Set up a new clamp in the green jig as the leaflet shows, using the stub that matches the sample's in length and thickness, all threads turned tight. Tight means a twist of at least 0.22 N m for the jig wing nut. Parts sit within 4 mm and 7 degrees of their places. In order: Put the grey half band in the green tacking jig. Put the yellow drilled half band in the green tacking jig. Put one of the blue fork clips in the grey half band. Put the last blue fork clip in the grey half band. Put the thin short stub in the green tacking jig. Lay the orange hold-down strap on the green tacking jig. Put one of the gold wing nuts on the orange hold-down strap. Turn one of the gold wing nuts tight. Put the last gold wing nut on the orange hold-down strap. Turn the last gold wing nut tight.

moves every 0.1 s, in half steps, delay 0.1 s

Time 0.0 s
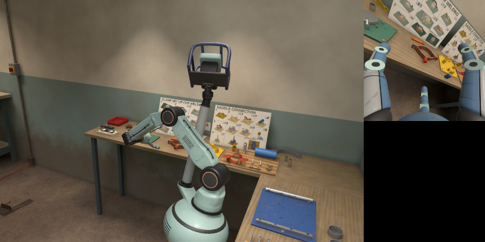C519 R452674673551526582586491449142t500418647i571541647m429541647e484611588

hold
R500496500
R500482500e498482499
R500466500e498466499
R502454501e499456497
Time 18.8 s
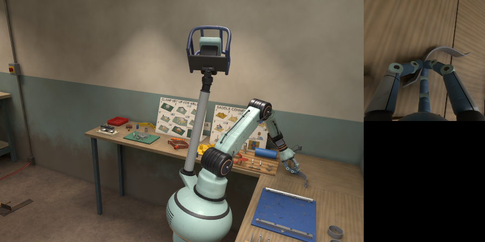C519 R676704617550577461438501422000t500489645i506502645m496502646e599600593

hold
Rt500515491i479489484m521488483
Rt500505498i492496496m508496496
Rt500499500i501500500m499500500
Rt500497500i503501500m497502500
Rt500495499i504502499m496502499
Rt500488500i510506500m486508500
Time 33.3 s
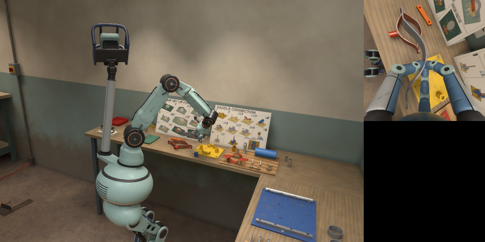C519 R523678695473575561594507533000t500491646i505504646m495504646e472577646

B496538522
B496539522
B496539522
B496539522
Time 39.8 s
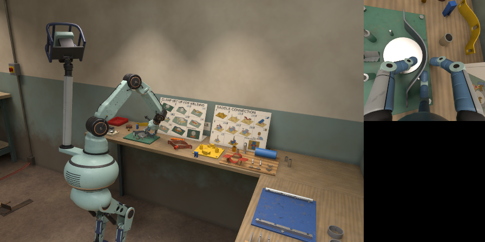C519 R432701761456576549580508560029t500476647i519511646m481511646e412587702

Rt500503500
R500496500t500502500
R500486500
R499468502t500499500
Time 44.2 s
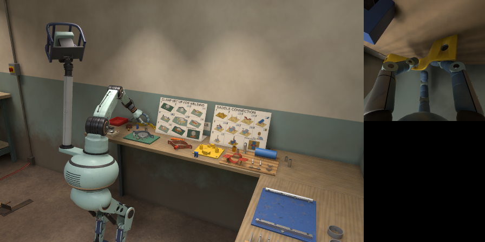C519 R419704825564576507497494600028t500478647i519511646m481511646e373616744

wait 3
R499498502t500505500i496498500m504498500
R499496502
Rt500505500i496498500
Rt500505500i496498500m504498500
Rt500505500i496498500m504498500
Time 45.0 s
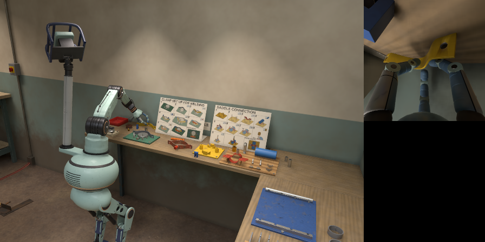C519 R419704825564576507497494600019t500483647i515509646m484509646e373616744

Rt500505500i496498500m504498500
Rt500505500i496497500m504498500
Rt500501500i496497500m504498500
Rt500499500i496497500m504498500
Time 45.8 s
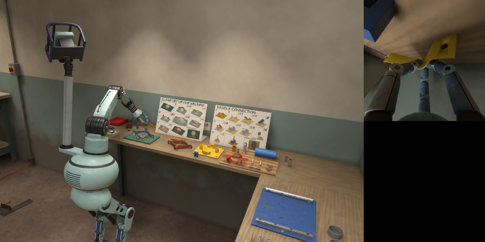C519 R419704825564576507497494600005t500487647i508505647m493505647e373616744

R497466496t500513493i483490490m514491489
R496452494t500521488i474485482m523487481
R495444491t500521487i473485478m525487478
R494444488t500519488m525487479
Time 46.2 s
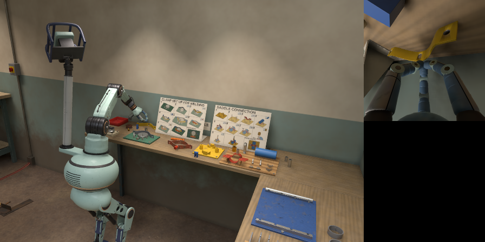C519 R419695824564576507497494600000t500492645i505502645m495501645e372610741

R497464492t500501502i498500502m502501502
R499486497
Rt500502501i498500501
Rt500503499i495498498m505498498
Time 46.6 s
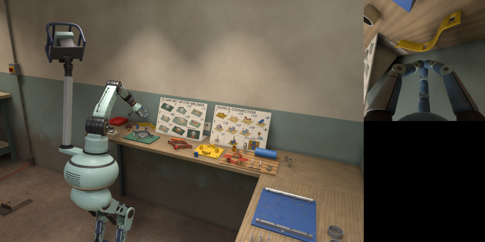C519 R418689823564576507497494600000t500491647i506503648m493503648e372606739

Rt500505498i493496496m507496496
Rt500501498i497498497m503499497
Rt500493499i506503498m495504498
Rt500488499i512507499m488508499
Rt500488500i512507500m488508500
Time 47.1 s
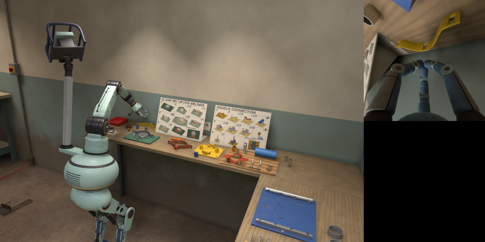C519 R418689823564576507497494600009t500485646i510505646m490506646e372607739

hold
Ri504503500
hold
R500504500
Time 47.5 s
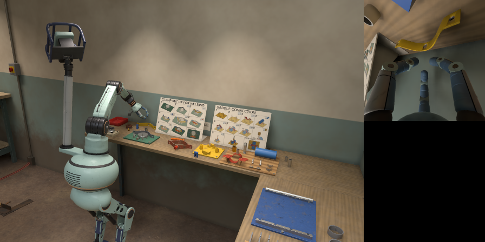C519 R418689823564576507497494600028t500478647i519511646m481511647e372607739

R504528506497502501500
R505554513496504503500
R506562512496502503500
R504552506
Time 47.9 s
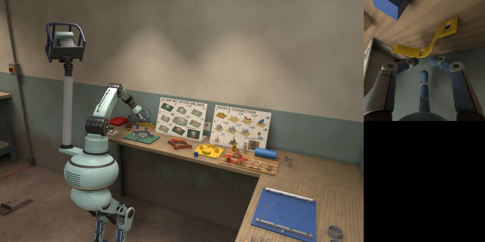C519 R419698825563577504499496600028t500478647i519511646m481511647e373614743

R502538501
R500528500
R500514500
hold
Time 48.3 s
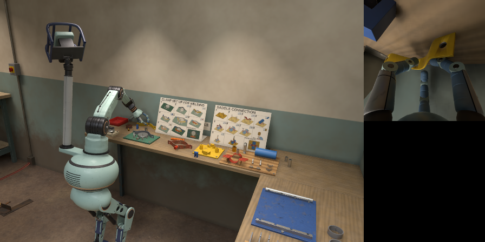C519 R419705825563577504498496600028t500478647i519511646m481511647e373618745

R500500500
hold
Rt500505500i497498500m504498500
Ri496498500m505497500
Rt500505500i496498500
Rt500505500i496498500m505497500
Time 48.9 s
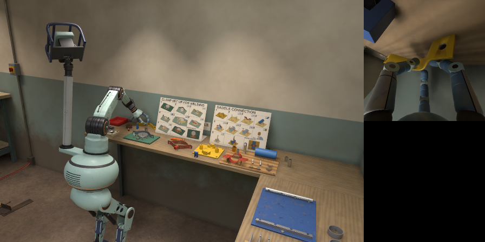C519 R419705825563577504498496600021t500482647i516509646m484509647e373618745

Rt500505500i496498500m505497500
Rt500505500i496497500m505497500
Rt500505500i496497500m505497500
Rt500501500i496497500m505497500
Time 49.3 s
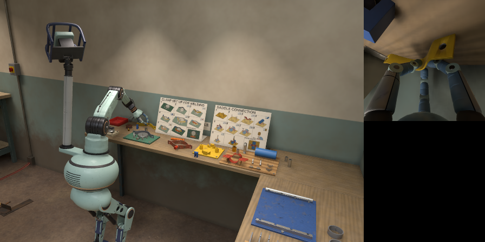C519 R419705825563577504498496600010t500487647i512507647m490506647e373618745

Rt500499500i496498500m505497500
Ri495498500m501499499
Ri495497500
Rt500501500i497498500m501499499
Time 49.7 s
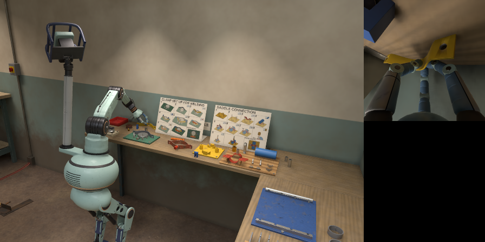C519 R419705825563577504498496600005t500487647i508505647m493505647e373618745

Rt500509496i490494493m513492493
Rt500518490i481488484m523487484
Rt500523485i473484475m529483475
R500494500t500522486i474485477m528484476
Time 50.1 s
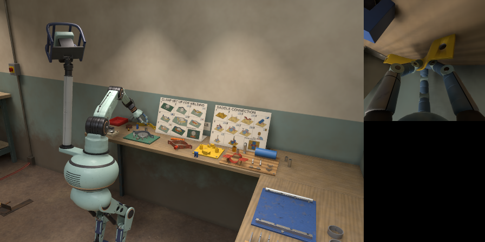C519 R419705825563577504498496600000t500489646i506503646m495503646e373618745

R500488500
R500484500
R500482500
R497470496
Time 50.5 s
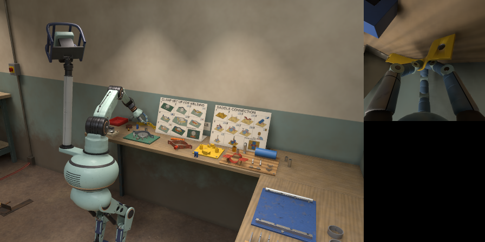C519 R419702825563577504498496600000t500489646i505503646m495502646e373616744

R496458494
R495448491m527485477
R494446488
R495462491
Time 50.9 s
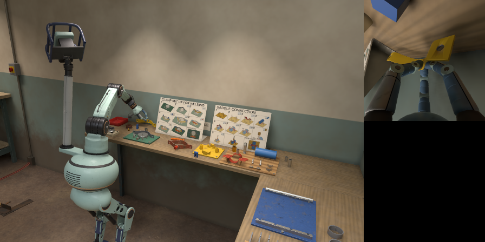C519 R418693824563577505498496600000t500489646i505503646m495502646e373609741

hold
R500498500
hold
R499496497
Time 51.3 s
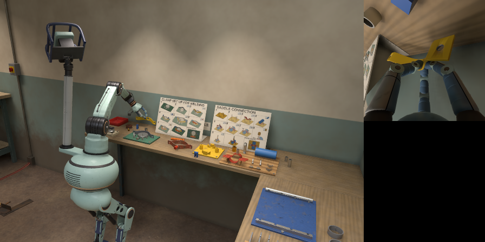C519 R418690823563578504498496600000t500489646i505503646m495502646e372608740

R495478482500502500500
R490458462
R483450439498508499500
R481452420497516501500
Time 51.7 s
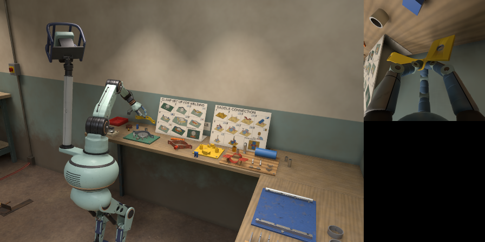C519 R417684817563577504500495600000t500489646i505503646m495502646e371599734

R482466409499524502500
R485480406499530502500
R485490402497536501500
R488496401496538503500
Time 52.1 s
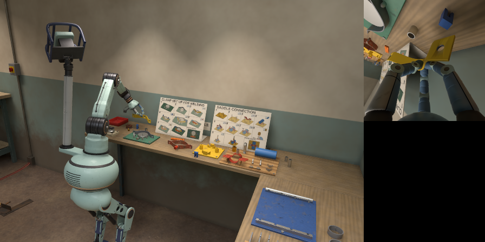C519 R413677797562578492518495598000t500489646i505503646m495502646e371587724

R489500402496546503500
R493500399496556503500
R498500406498568504500
R505500411498580504500
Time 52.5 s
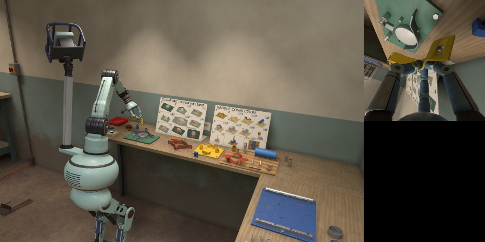C519 R410677775554579470552497585000t500489646i505503646m495502646e373583719

R511500426498586504500
R514500438498590504500
R517500451498590504500
R520500459498588504500
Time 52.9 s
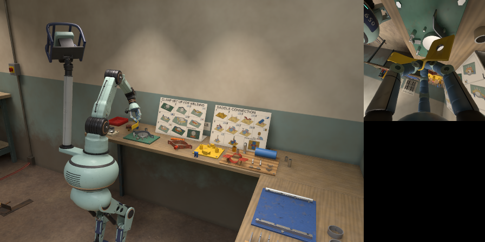C519 R412677758524580445593498537000t500489646i505503646m495502646e381585720

R522500464496588505500
R524500469496586503500
R525500470498588504500
R525500467498586504500
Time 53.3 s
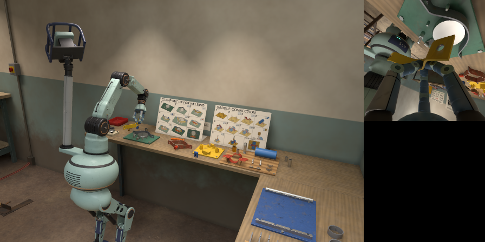C519 R415677751483579442596500472000t500489646i505503646m495502646e393588718

R524498469497584505500
R522500468497584505500
R523510471500586504500
R526520475500584504500
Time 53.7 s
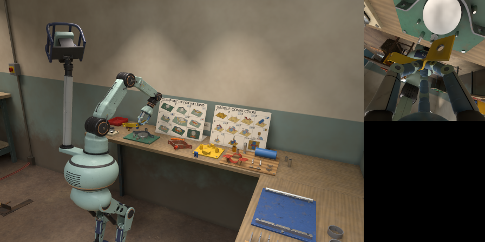C519 R419678744448578464559502419000t500489646i505503646m495502646e403586709

R524534483499576506500
R521548492500562504500
R517546497501546503500
R510532498502528501500
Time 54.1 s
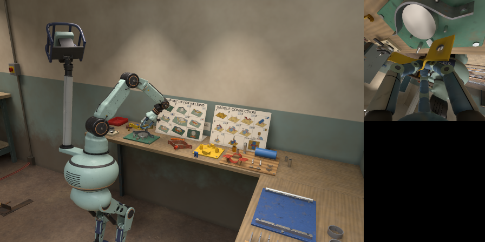C519 R423686742434575496510503401000t500489646i505503646m495502646e410587704

R504516500502514501500
hold
hold
R500500500501500498500
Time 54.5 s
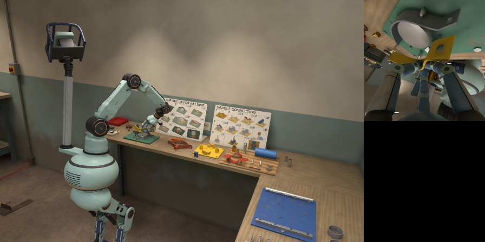C519 R424689742434575503500504400000t500489646i505503646m495502646e411587703

hold
hold
R497520496502500501500
R495540493504500502500
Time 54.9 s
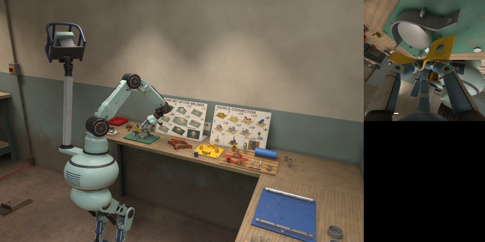C519 R424690742434575503500504400000t500489646i505503646m495502646e411587703

R496538494
R500526500
R501520503
R501520503
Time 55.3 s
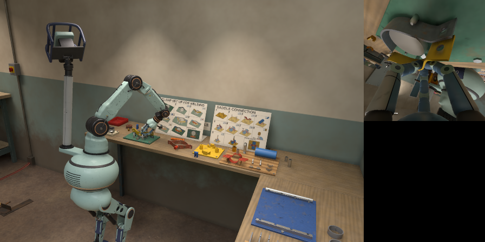C519 R423698742434575504500505400000t500489646i505503646m495502646e414591705

R502518501
R502516501
R501510503
hold
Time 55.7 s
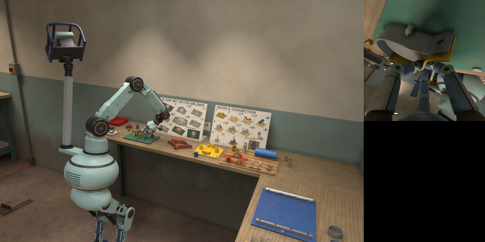C519 R424701742434575504500505400000t500490645i505503646m495503646e415592706

hold
R499506502t500511494i486492490m515491490
Rt500499500i500499500m500499500
Rt500498500i502501500m498501500
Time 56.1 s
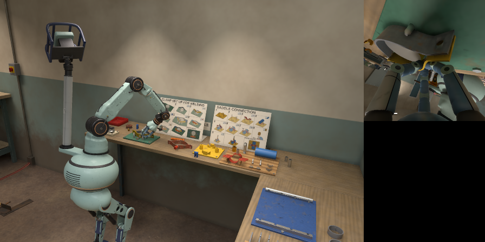C519 R424701742434575504500506400000t500490645i506504646m495503646e415592706

Rt500495500i503501499m497501499
Rt500488501i510505500m488506500
Rt500483502i511505500m485507500
Rt500481504i510505501m486507501
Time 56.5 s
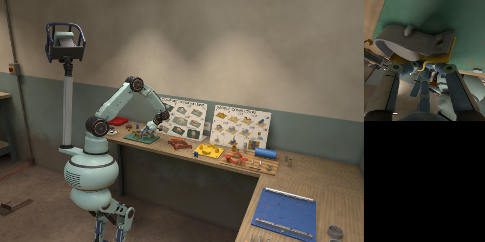C519 R423701742434575504500506400010t500488643i512507646m488507646e415592706

Rt500480505m494503501
R501498503t500485503m499500500
R499488502t500488503m502499500
R500470500t500497502
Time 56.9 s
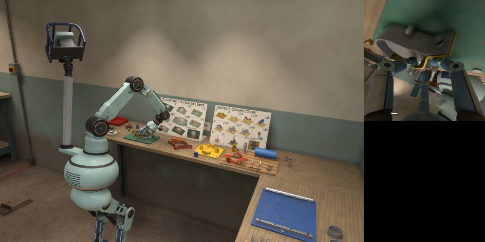C519 R424701742434575504500506400036t500468647i519511647m480512647e415592706

R504450497t500509500
R519438484505498489500t500512499
R543434465514496476500
R567440448521492466500
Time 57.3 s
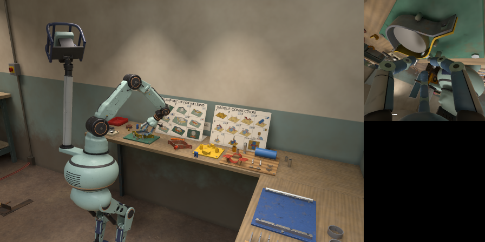C519 R427690740438579506501509400030t500475647i519511647m481511646e409583699

R581458437521484457500
R588474431518476453500t500501500
R591484431514470451500
R591490431507466452500
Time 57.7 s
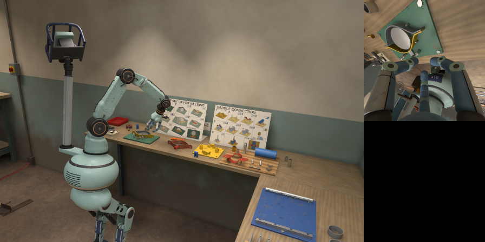C519 R446682726465593513520521404028t500478647i519511647m481511646e402574688

R589494430503462453500
R593496431500458453500
R593498431495458455500
R594500430489456457500
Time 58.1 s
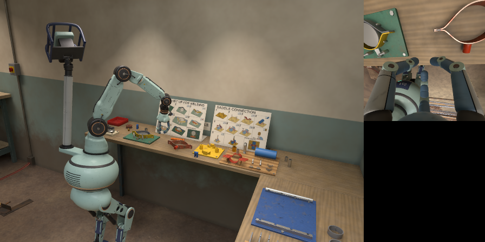C519 R467680711495599510552511416028t500478647i519511647m481511646e400571683

R591504431486454460500
R593506431483454461500
R594508430480454464500
R594512430476452466500
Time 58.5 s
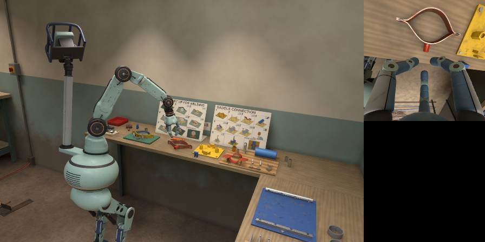C519 R487681695521598503577485438028t500478647i519511647m481511646e404572680

R595516430473452469500
R588522436473458474500
R576528443475462479500
R559530455481470484500
